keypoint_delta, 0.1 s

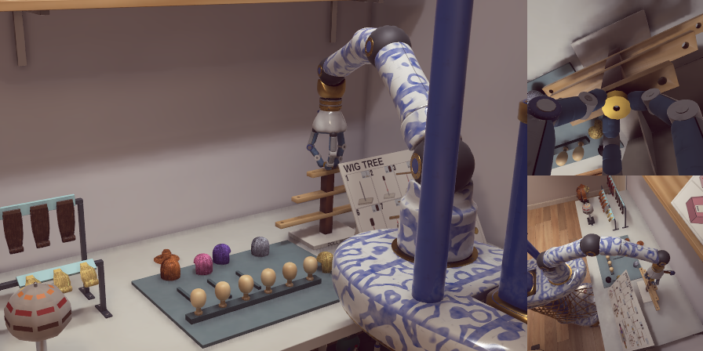R 180 531 1785, 0 100 -1, 94 0 -35, 19, tips 0 -17 145, 14 13 146, -16 4 145. Base. Camera 747, 0 30 95, 100 -1 0

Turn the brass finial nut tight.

R501501501504500498496500502t499522487i479466476m537504479 B500500500
